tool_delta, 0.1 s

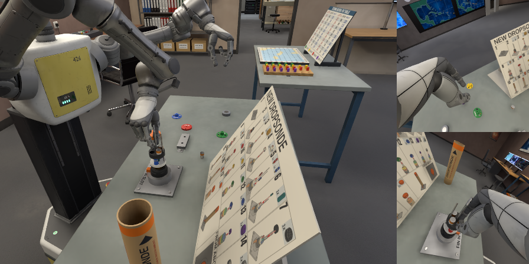R -149 422 632, 16 98 -9, -35 -3 -94, 3, tips 16 36 134, 18 62 136, 7 49 68, -11 47 60. L 82 243 914, -5 95 -30, -97 3 26, 9, tips 16 -33 134, 17 -69 136, 7 -47 80, -11 -44 71. Base. Camera 566, -1 52 86, 100 1 0

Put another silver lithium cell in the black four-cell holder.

R500499502500500500497t500499500i499500500m500499500r500499500 L500500500500500500501t500500500i500500500m500500500r500500500
